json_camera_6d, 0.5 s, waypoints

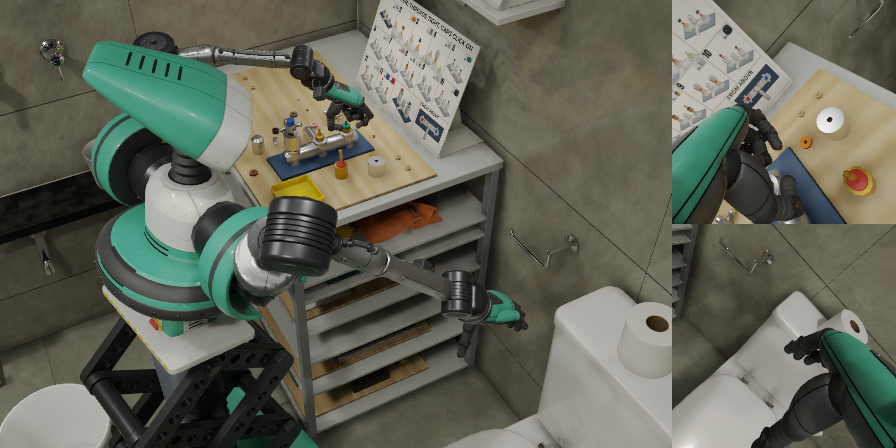R 272 203 1428, 4 74 67, 78 -44 45, 96, tips 15 -12 123, 21 106 124, 4 106 125, -13 107 122, -28 104 102. L 33 -230 1908, 3 75 66, -97 17 -15, 18, tips 17 -23 106, 17 -70 108, 6 -44 74, -10 -40 66, -21 -39 59. Base. Camera 2045, -4 -75 -67
{"right": {"position": [0.272, 0.203, 1.428], "rotation": [-0.630, -0.499, 0.594, 0.775, -0.445, 0.448], "gripper": 0.096, "thumb": [0.015, -0.012, 0.123], "index": [0.021, 0.106, 0.124], "middle": [0.004, 0.106, 0.125], "ring": [-0.013, 0.107, 0.122], "little": [-0.028, 0.104, 0.102]}, "left": {"position": [0.033, -0.230, 1.908], "rotation": [0.221, 0.641, -0.735, -0.975, 0.165, -0.149], "gripper": 0.018, "thumb": [0.017, -0.023, 0.106], "index": [0.017, -0.070, 0.108], "middle": [0.006, -0.044, 0.074], "ring": [-0.010, -0.040, 0.066], "little": [-0.021, -0.039, 0.059]}, "base": [0.000, 0.000, 0.000]}

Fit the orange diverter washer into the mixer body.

{"right": {"position": [0.272, 0.203, 1.428], "rotation": [-0.630, -0.500, 0.594, 0.776, -0.446, 0.447], "gripper": 0.096, "thumb": [0.015, -0.012, 0.123], "index": [0.021, 0.106, 0.124], "middle": [0.004, 0.106, 0.125], "ring": [-0.013, 0.107, 0.122], "little": [-0.028, 0.104, 0.102]}, "left": {"position": [0.093, -0.184, 1.963], "rotation": [0.576, 0.531, -0.621, -0.817, 0.401, -0.414], "gripper": 0.018, "thumb": [0.016, -0.023, 0.106], "index": [0.017, -0.070, 0.108], "middle": [0.006, -0.044, 0.074], "ring": [-0.010, -0.040, 0.065], "little": [-0.022, -0.039, 0.059]}, "base": [0.000, 0.000, 0.000]}
